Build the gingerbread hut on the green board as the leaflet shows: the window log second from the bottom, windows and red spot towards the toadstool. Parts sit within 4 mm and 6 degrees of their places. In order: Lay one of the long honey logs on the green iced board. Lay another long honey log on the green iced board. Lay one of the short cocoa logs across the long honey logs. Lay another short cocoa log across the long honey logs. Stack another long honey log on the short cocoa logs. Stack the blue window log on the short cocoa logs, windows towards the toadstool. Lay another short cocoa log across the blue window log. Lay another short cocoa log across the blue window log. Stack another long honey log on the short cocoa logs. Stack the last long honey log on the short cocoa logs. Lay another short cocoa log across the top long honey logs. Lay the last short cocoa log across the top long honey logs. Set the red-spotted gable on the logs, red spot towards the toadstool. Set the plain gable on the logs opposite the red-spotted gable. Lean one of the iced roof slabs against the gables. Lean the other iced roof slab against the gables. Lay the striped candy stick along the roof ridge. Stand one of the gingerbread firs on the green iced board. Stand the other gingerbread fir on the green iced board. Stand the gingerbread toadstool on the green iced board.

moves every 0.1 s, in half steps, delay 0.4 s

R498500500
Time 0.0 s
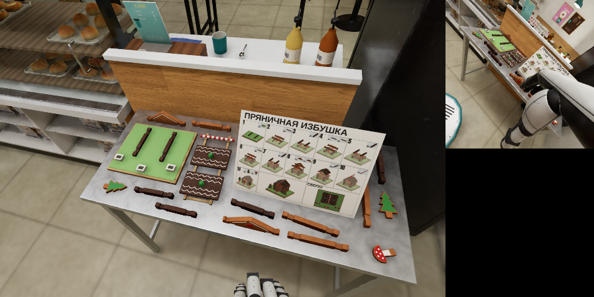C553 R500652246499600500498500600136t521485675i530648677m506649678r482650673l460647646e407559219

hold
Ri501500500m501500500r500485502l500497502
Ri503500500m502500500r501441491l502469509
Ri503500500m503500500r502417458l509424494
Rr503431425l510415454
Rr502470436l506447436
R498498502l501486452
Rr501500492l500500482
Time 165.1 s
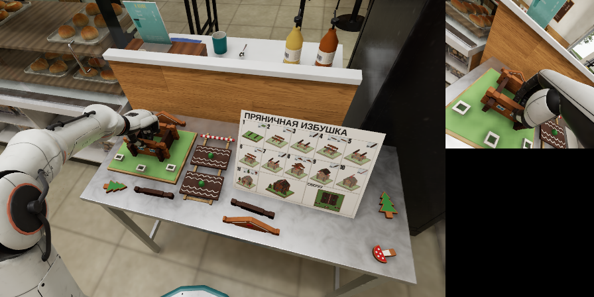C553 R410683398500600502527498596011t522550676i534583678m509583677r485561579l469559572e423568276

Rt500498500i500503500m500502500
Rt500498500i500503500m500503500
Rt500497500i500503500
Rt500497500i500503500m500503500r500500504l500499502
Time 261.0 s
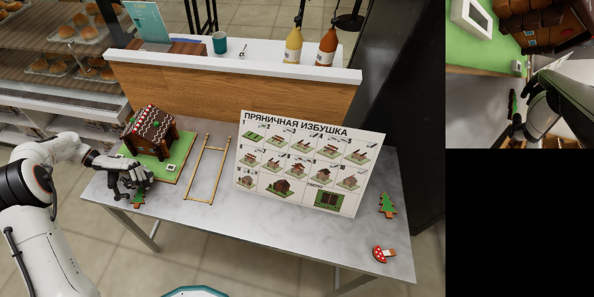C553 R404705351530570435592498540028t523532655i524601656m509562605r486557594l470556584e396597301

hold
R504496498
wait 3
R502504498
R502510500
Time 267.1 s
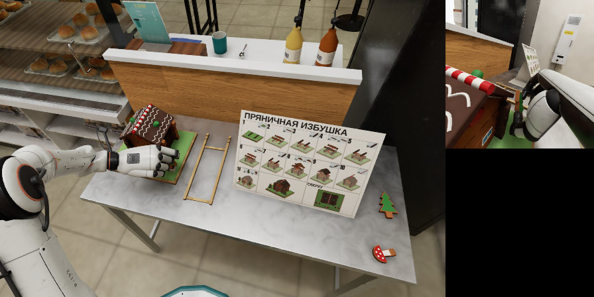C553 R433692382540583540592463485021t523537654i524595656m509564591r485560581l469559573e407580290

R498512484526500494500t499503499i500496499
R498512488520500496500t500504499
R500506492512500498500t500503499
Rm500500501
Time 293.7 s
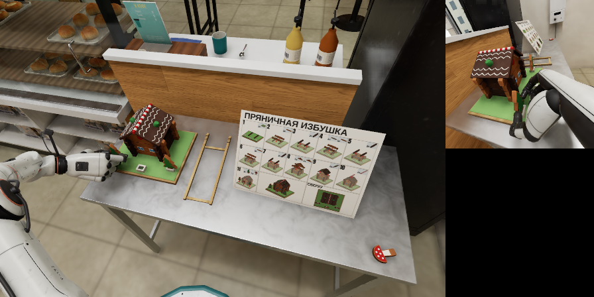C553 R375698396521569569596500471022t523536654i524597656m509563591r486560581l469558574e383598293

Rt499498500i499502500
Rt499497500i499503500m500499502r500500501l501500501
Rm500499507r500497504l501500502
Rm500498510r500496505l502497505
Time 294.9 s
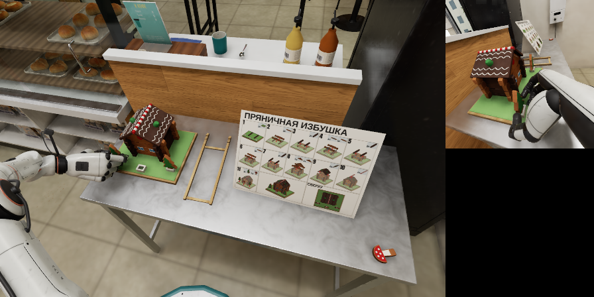C553 R375699396521569569596500471027t523533655i523601656m509562604r486556589l469556580e383598293

R511466452500502502500t501507500i501495500
R533446452498506502500i501495500
R559434463496510502500i501495500
R578434479494514504500t500502500i500496500
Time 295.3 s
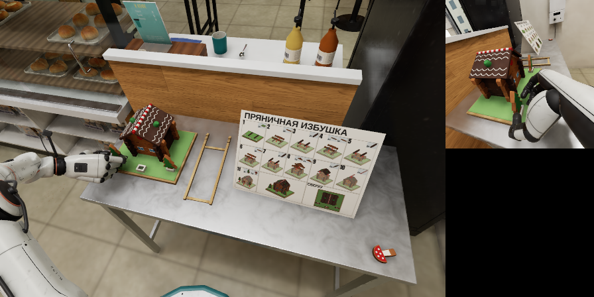C553 R375698393521569569596500471027t524533655i523600656m509562605r486556592l470555583e383597292

R590446483494518506500
R598460477494520506500t500498499
R604474469494520504500t500501499i501496499m500500499r500501498l500500499
R606484465494522504500t500499500i500499500m500500501r500501500l500499500
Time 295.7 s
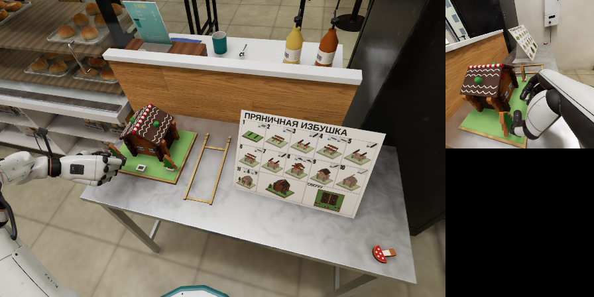C553 R384686384523571567594501467017t524540655i524594656m509562605r486557594l470556585e389585285

R604492465494522504500t500503499i500496499m500500499r500500499l500500499
R603496463494520504500t500501500i500501500m500500501r500500501l501500501
R603500461494520504500i500501500
R605502459494522506500
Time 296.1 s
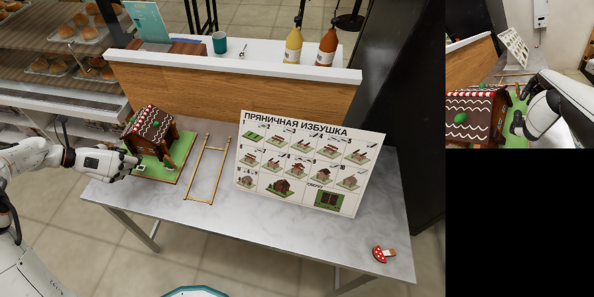C553 R405679379527575561589504455014t524540654i525591656m509561604r486557593l470556584e401576280

R603504461494522506500
R599506459492520504500
R601508459492520504500
R601508459494520504500
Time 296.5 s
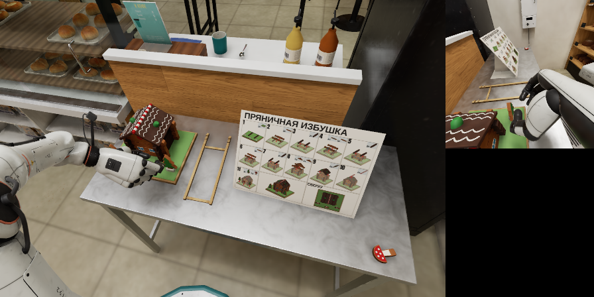C553 R427679371532578553582506442013t524541654i525591656m509561605r486557594l470556585e411570277

R603510457494520504500
R601510459494520504500
R599512457494520504500
R599512459494520506500
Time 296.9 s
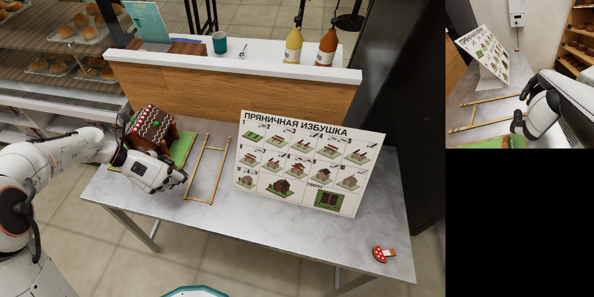C553 R449681362536582545572506431014t524541654i525591656m509561605r486557594l470556585e420567274

R601512457494520506500
R599510459494520504500
R597510459494520504500
R601512459492520504500
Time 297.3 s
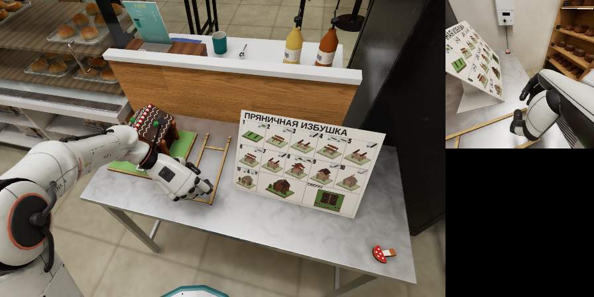C553 R471684353538585536562506421014t524541654i525592656m509561605r486557594l470556585e427565272

R599512459494520504500
R599510461494520502500
R601510459494518502500
R601510459494518504500
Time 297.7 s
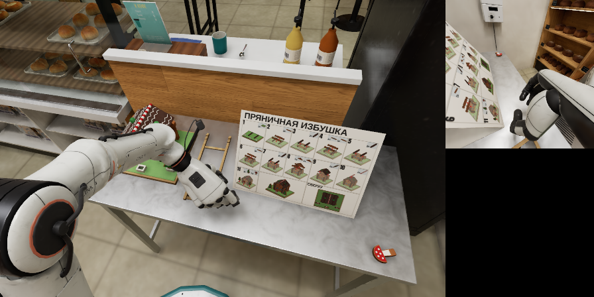C553 R493687343537589527549506413014t524541654i525592656m509561605r486557594l470556585e435566272

R599510461494518504500
R601510459494520504500
R601510459494520504500
R601508459494518502500
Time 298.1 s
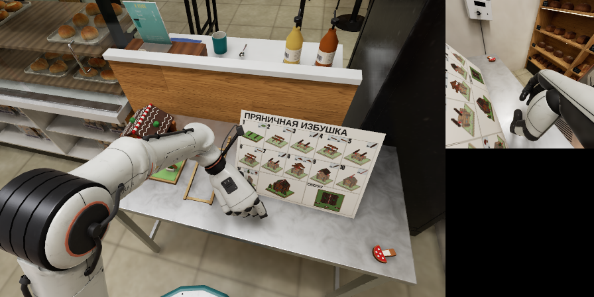C553 R515690334537591517536503407014t524541654i525592656m509561605r486557594l470556585e444568275

R601508459494518502500
R601508459494516502500
R599508459496512502500
R599508457498508500500
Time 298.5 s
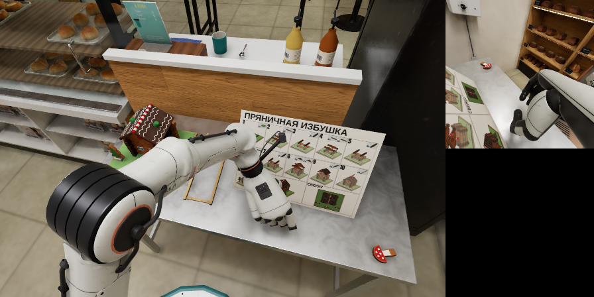C553 R537692325534594508522501403014t524541654i525592656m509561605r486557594l470556585e456573279

R599508457
R597506459
R597506459500500496500
R597506459
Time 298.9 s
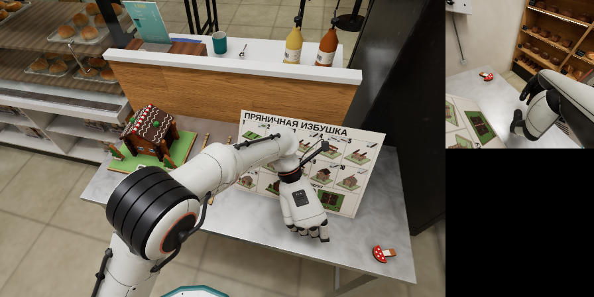C553 R559694315531595501512497401014t524541654i525592656m509561605r486557594l470556585e469581281

R597506459
R597506457
R583512463
R568516471
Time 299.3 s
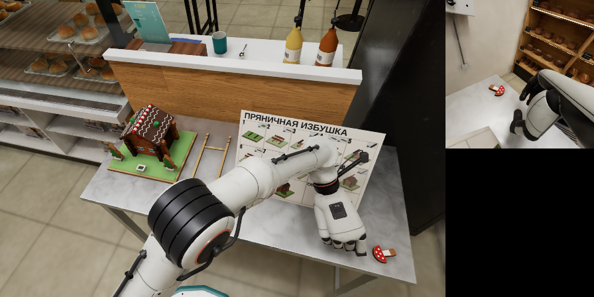C553 R581696306531595500510497401014t524541654i525592656m509561605r486557594l470556585e481588280

R548522479
R528524488
R514524496
R504518500
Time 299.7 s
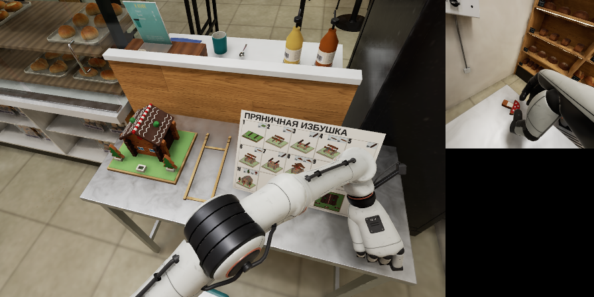C553 R600699298531595500510497401014t524541654i525592656m509561605r486557594l470556585e492597278

R498510500
R498502500
R498498500500500500500
hold
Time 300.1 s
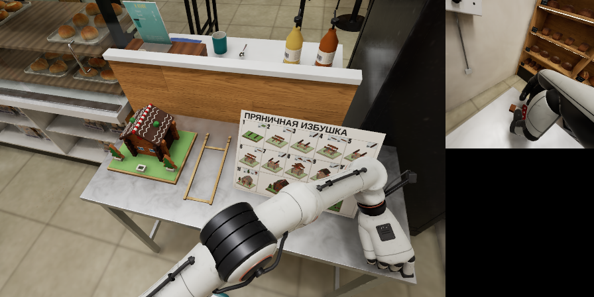C553 R606705296532595501510497401014t524541654i525592656m509561605r486557594l470556585e497604278

hold
R496502500498498500500
R496510502
R496518502
R498522500t500503500i500498500
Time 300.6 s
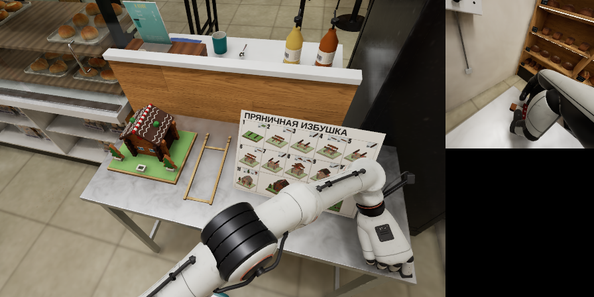C553 R606706296532595500510497401014t524541654i525592656m509561605r486557594l470556585e497605278

R498520498t500505500i500495500
R498514498
R498504498t500503500i501495500
Ri501496500
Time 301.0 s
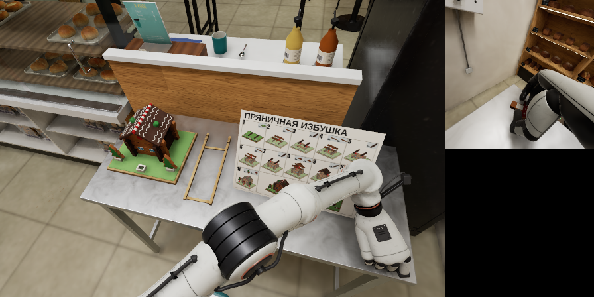C553 R606709296532595500511496401014t524541654i525591656m509561605r486557594l470556585e497606279

Rt500502500
Rt500499500i499500500
Rt500501500i500498499m500500499r500500499l500500499
R498496498t500504498i501495497m500500496r500500496l500500496
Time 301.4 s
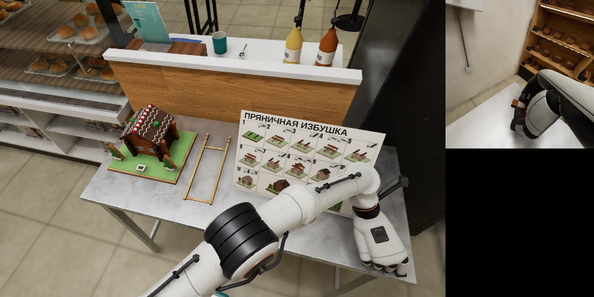C553 R606711296532595500511496401006t525546654i525586657m509561605r486557594l470556585e498607279

R498490500t500506497i501492496m500499495l501500496
R496476500t500505498i501495498m500500495r499500496l501501496
R490464502t500503499i500497499m500500495r499500496l501501496
R466456512504504504500t500502500i500498500m500500495r500500496
R438456523506510506500m500500496r500501496l500501497
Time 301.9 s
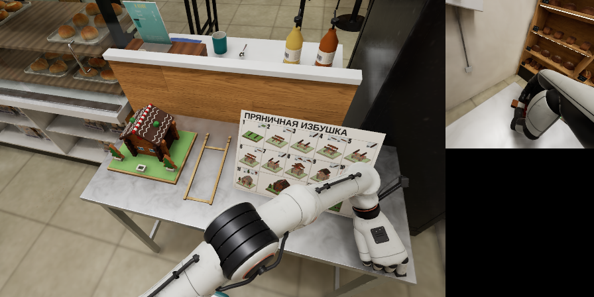C553 R606711296532595500511496401004t525547654i526584656m509561604r486557593l470556583e498607279

R416464529510516508500t501503499i501496499m500500496r500501496l500501497
R404478535512522512500t501504498i501495498m500500496r500501496l500501497
R402484535514524516500t501505498m500501496r500501496l500501497
R401488537516524516500t500506498i501494497l500501497
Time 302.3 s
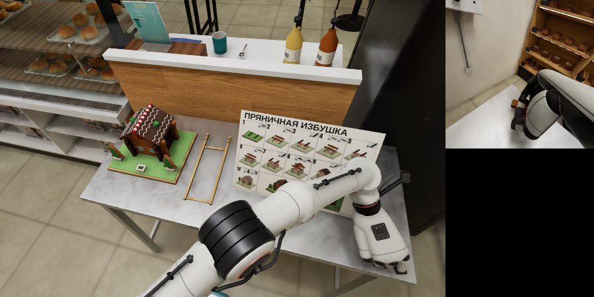C553 R603705297531595501510497401004t524547654i525584656m509561597r486557587l470557578e495602278

R396490535516524516500t500507498m500502498r499502498l500501498
R394492535516524516500i501493497m500502498r499502498
R396494533516524518500t501508497i501492497
R398496533516522518500r500502499
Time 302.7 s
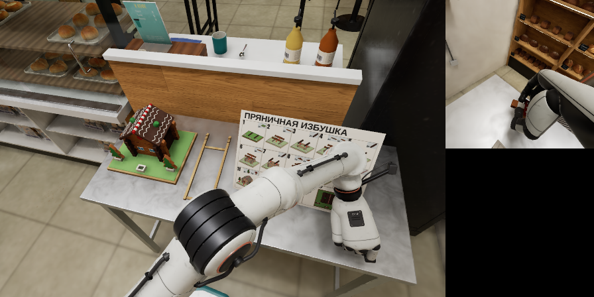C553 R583699305525597505496506400004t525547654i526583656m509561592r486558582l470558574e488593279

R398498533514522516500
R396498533514524516500
R394500533516524518500t501506498i501494497
R396500531516522518500
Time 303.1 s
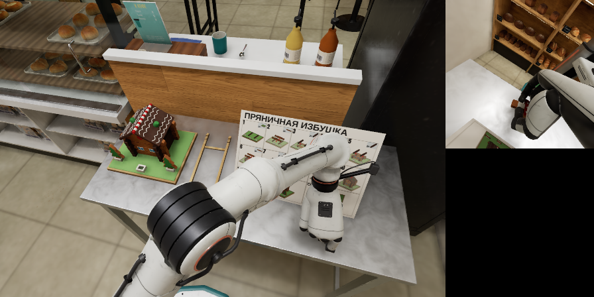C553 R561698313517598513477517404004t524548654i525583656m509564589r486560580l469559572e481586278

R394500533516522516500t501505498
R394500533516524516500i501495498
R396502531516524516500
R396502531518522518500
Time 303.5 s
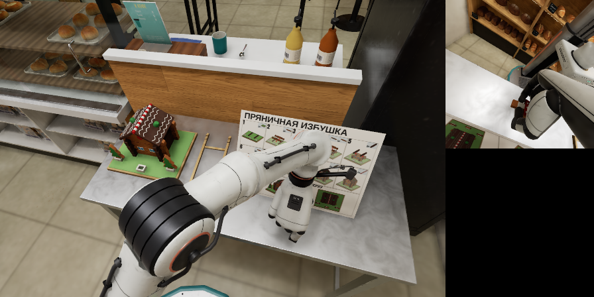C553 R539698320511597521459523412004t524548654i525583657m509564589r486561580l469559572e474580276

R396502531518522518500
R394502531516522516500t500505499
R394500533516524516500
R396500533518524516500
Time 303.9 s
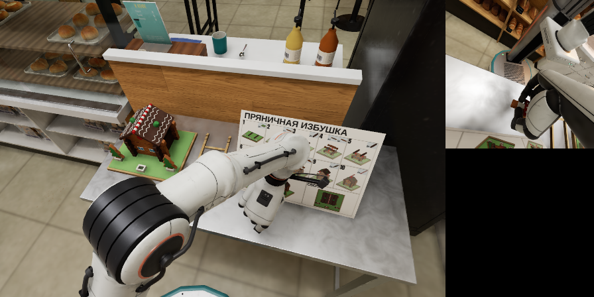C553 R516699328506595530442528424005t525547654i526583657m509564589r486561580l469559572e466574273

R398498533518522516500t501504498i501496498
R396498535516522516500
R399496537516522516500m500500501
R399496537518522516500
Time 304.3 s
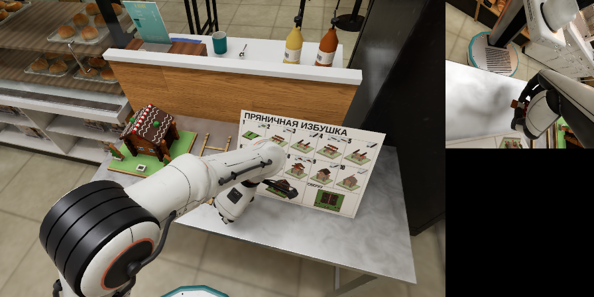C553 R494699336503591541426529439005t524547655i526583657m509564589r486561580l469559572e459569269

R399494539518522516500t500505498i500495498
R399494541518522516500t500506498
R401490543518522516500m500500499
R403488543518522516500i501495498
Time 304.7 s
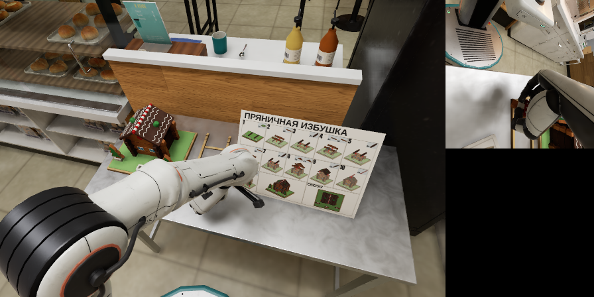C553 R472699345503587550414528456005t525547654i526583657m509564589r486561580l469559572e451565266

R403486547518522516500t501505498
R405484547518522516500
R405482551520522516500t501504498i501496498
R407480553520522516500
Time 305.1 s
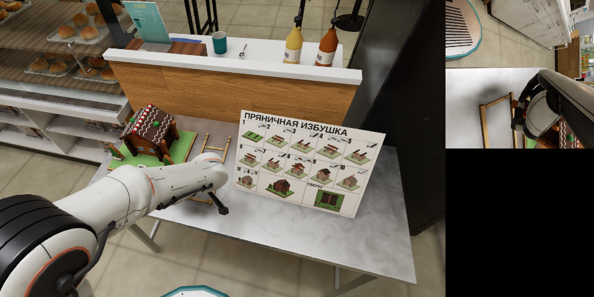C553 R450698355504581559406523475005t524547654i525583657m509564590r486561580l469559572e444563263

R409480551518520514500m500500501
R413480549518520514500t500505498
R421486545518520514500i500495498
R433496537518520514500
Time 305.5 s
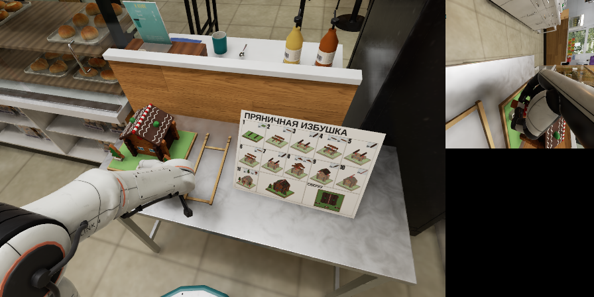C553 R430694366508574567401515495005t525547654i526583657m509564589r486561580l469559572e438562262

R448508529516518514500i501495498m500500499
R466516518514514510500
R482522510510510506500
R492522504
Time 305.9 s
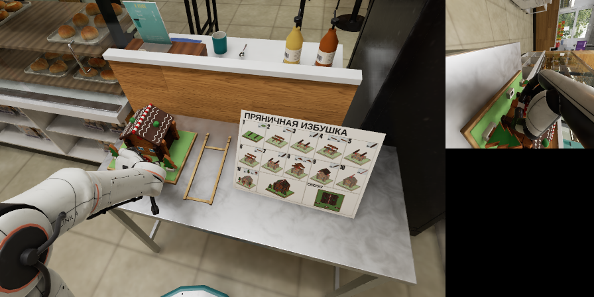C553 R411691378514567573401506513005t525547654i526583657m509564590r486561580l469559572e432562264

R498512500504500502500
R502504498t501503499i501497498m500500501
Rt501502500i500498499m500499503r500499502l501499502
Rm500499505r500498503l501499503
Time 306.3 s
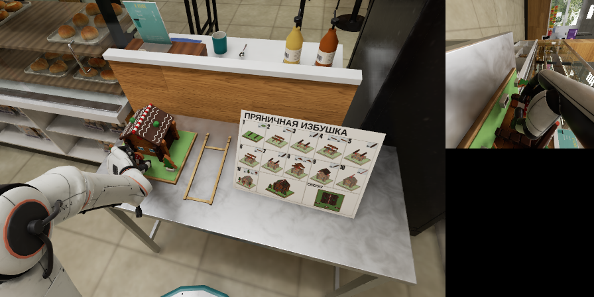C553 R403694383518562576403497525005t524547654i526583657m509564589r486561580l469559572e428565271

Rt500503499i500497499r500498504l501499503
Rm500499503l501499502
R500500498
R498506498504500500500r500500501l500500501
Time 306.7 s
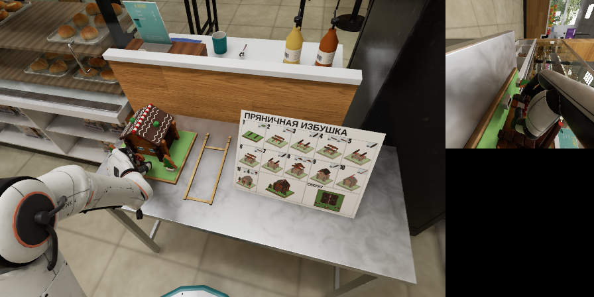C553 R403695383518561577403496525005t525547654i526583657m509564590r486561580l469559573e428566273

R496510500506502498500
R498508498
R500504498
R502502500502500500500
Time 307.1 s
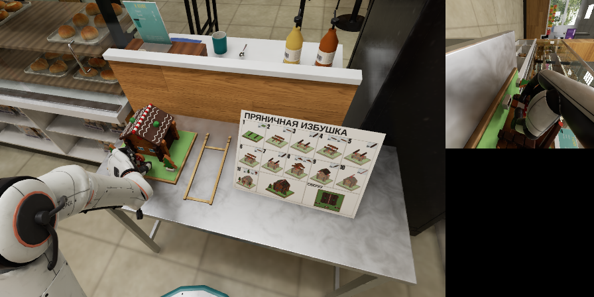C553 R403696383518561577403496525004t525547655i525583657m509562594r486559584l470557576e428566273

R502502502508498498500
R500504498516498496500
R500508490524500494500
R498510488530500492500
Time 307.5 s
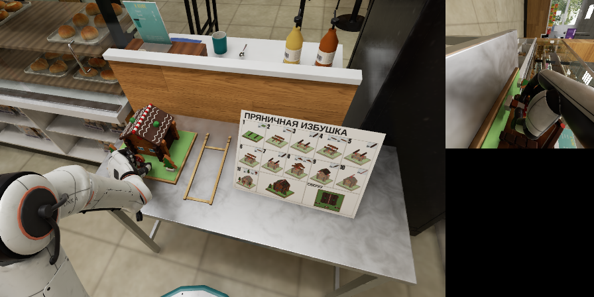C553 R402697383519559579403496526004t525547655i525583657m509562595r486559585l469558577e427567275

R500514488530500492500t501505498i501496498m500501499r500500498l501500499
R500514492526500494500i501495498m500501497r499501497l501501498
R500512494518500494500t501506498m500501497r499501497l500501497
R502506496510500496500i501494498m500501497r500501497
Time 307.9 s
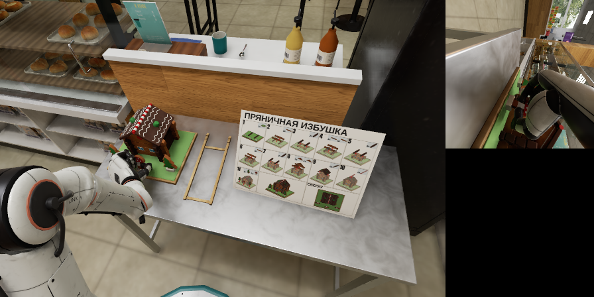C553 R402698383520549585403496525004t525547655i525583657m509562595r486559585l469558577e427569280

Ri501494497m500501498r500501497l500501498
Rm500501498
hold
Rt501503499i501497499
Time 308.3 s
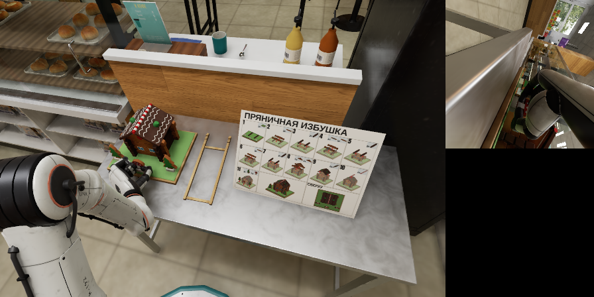C553 R402700382522532592403497524004t524547654i526583657m509563592r485560582l469558575e424576289

Rt500501500i500499500m500500501r500500501
Rt500499500i500501500
Rt500498500i500501500
Rt501497500i500502500
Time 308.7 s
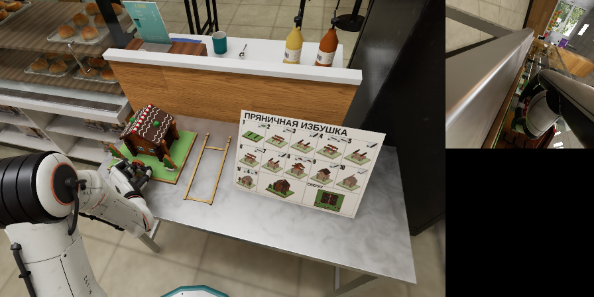C553 R402700382522531593403497524004t524548654i525583657m509564590r486561580l469559573e424576290

Rt501497500i500502500
Rt501494501i499507499m500498504r500499502l500499502
Rt501493501i499507499m500499508r500500505l501497507
Ri499504500m500500508r500499506l500498505
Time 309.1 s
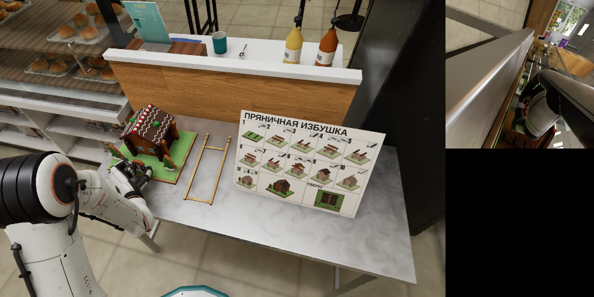C553 R402700382522531593403497524006t523547654i525585657m509564590r486561580l469559573e424576290

Rt501497500m499500508r500499504l502497505
Rt500502500i500499500m499499507r500499503l501498504
Rt500503500m500500503r500500503l501498504
Rt500503500m500500503r500500503
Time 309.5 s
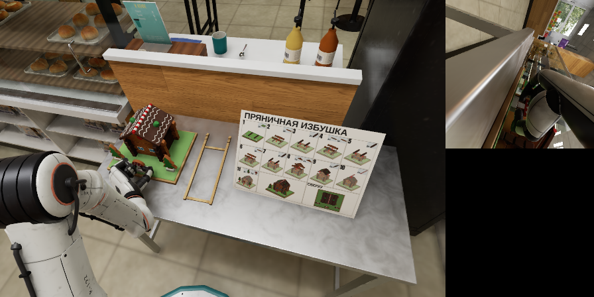C553 R402700382522531593403497524014t523542654i525591656m509563595r486560583l469558575e424576290

Rm500500502r500500503l501500502
Rr500500503
R500498492r500499502l500501502
R496496478r500499502
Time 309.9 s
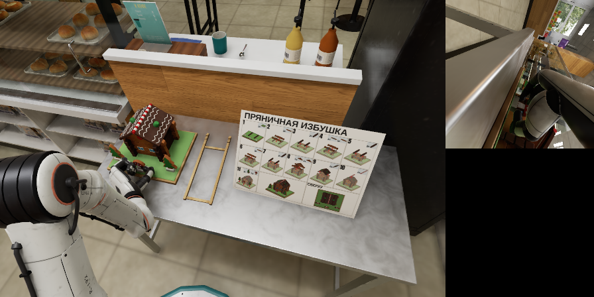C553 R402700382522531593403497524015t524540655i524592657m509562603r486559589l470555582e424576290

R491492462
R489486448r500499501
R489480450
R494484470
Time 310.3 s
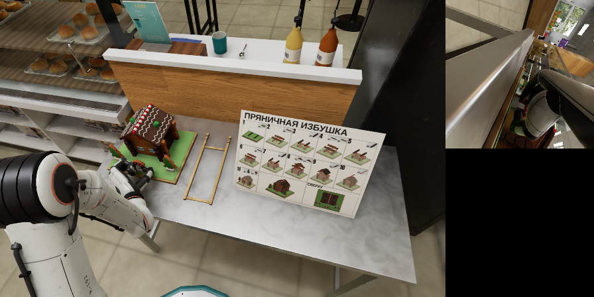C553 R402700381522531593403497524013t524542655i524592657m509562605r486558592l470555584e424576290

R498492492
hold
hold
hold
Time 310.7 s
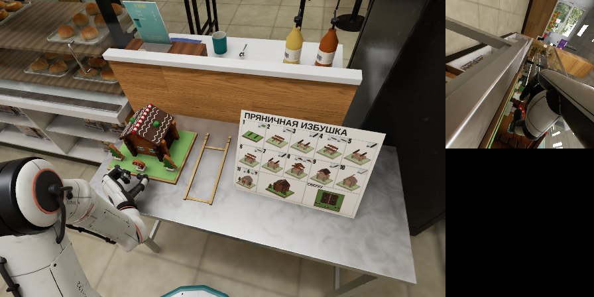C553 R399697371522531593403497524013t524542655i524592657m509562605r486557594l470555585e422573285

R494494498498498500500
R484486496496494502500t500497500i500502500
R468474494492490502500t499491500i499508500
R454466493488484504500t497486507i497513507
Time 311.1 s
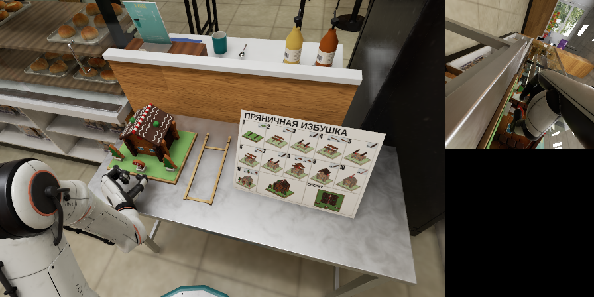C553 R399697371522531593403497524013t524542655i524592657m509562605r486557594l470555585e422572283

R444458493486480506500t496489509i498509508
R438454493484478506500t497494508i498507508
R436454493484478504500t499497504
R436454493484478504500
